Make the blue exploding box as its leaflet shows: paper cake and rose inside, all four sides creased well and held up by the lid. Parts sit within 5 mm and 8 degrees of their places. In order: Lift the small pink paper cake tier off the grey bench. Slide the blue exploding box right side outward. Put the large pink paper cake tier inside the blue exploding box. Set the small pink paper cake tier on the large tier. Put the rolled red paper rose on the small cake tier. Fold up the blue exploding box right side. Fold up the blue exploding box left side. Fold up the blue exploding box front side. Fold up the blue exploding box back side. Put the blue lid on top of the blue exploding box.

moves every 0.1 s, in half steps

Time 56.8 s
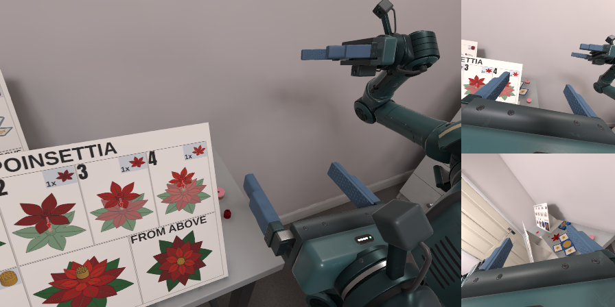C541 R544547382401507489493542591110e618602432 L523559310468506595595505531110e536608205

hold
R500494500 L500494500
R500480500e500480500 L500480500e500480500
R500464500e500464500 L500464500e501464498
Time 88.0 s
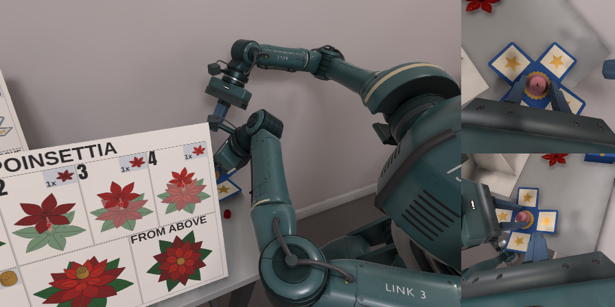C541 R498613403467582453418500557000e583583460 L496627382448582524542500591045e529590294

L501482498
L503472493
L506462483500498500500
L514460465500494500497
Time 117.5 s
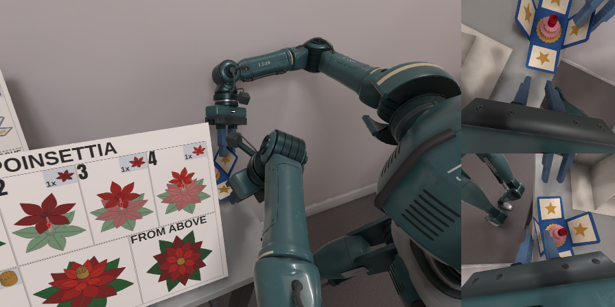C541 R509624390508577437424464446022e572577457 L516623356477592532581500559030e523576263

R500500500500500500497
R500500500
R500500500500500500497
hold
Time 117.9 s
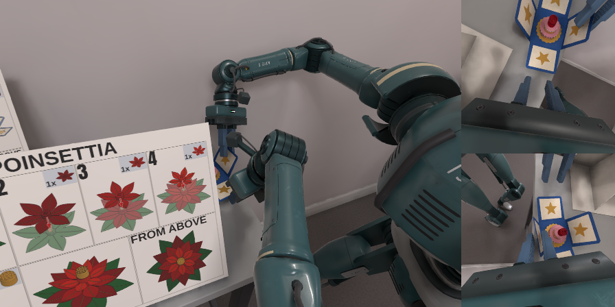C541 R509624390508577437424464446016e572577457 L516623356477592532581500559030e523576263

R500500500500500500497
hold
R500500500500500500497
hold
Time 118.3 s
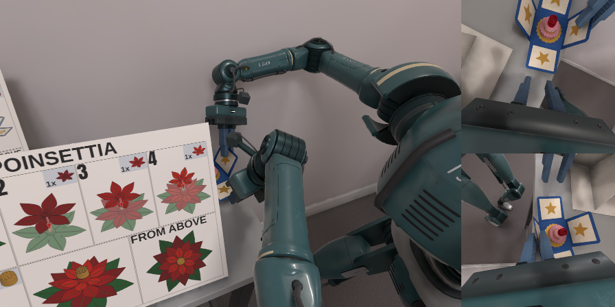C541 R509624390508577437424464446010e572577457 L516623356477592532581500559030e523576263

R500500500500500500497
hold
R500500500500500500497
hold
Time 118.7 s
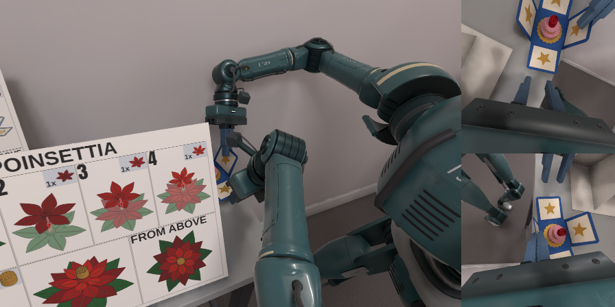C541 R509623390508577437424464446000e572577457 L516623356477592532581500559030e523576263

hold
hold
L498512505486500492500
L496524509475500482500
L497526512470500480500
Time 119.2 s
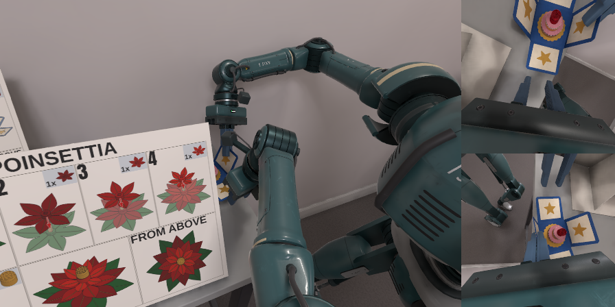C541 R509623390508577437424464446000e572577457 L515626357483596523581500559030e523575269

L498526510472500480500
L499526508483500488500
L500526504
L496516505
